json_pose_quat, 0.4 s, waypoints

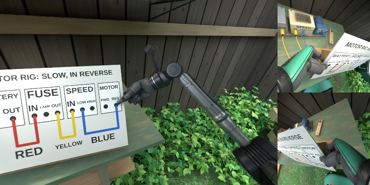R 543 -90 196, -26 86 -44, 86 0 -50, 0, tips 15 38 124, 17 49 125, 6 45 63, -10 42 56, -22 42 50. L 551 302 195, -26 -86 -43, -87 1 50, 0, tips 15 -38 124, 17 -49 124, 6 -45 63, -10 -42 56, -22 -42 51. Base. Head -18 21. Camera 174 -28 463, 80 -29 -52, -30 -95 6
{"right": {"position": [0.543, -0.090, 0.196], "rotation": [0.497, -0.684, -0.504, -0.176], "gripper": 0.000, "thumb": [0.015, 0.038, 0.124], "index": [0.017, 0.049, 0.125], "middle": [0.006, 0.045, 0.063], "ring": [-0.010, 0.042, 0.056], "little": [-0.022, 0.042, 0.050]}, "left": {"position": [0.551, 0.302, 0.195], "rotation": [0.503, 0.678, -0.504, 0.180], "gripper": 0.000, "thumb": [0.015, -0.038, 0.124], "index": [0.017, -0.049, 0.124], "middle": [0.006, -0.045, 0.063], "ring": [-0.010, -0.042, 0.056], "little": [-0.022, -0.042, 0.051]}, "base": [0.000, 0.000, 0.000], "head": [-0.315, 0.366]}

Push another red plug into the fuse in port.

{"right": {"position": [0.545, -0.082, 0.163], "rotation": [0.499, -0.682, -0.503, -0.179], "thumb": [0.020, 0.069, 0.108], "index": [0.024, 0.018, 0.106], "ring": [-0.011, 0.042, 0.056]}, "left": {"position": [0.552, 0.311, 0.162], "rotation": [0.503, 0.678, -0.505, 0.179], "thumb": [0.019, -0.069, 0.108], "index": [0.023, -0.021, 0.107], "middle": [0.006, -0.044, 0.063], "ring": [-0.011, -0.042, 0.056]}}
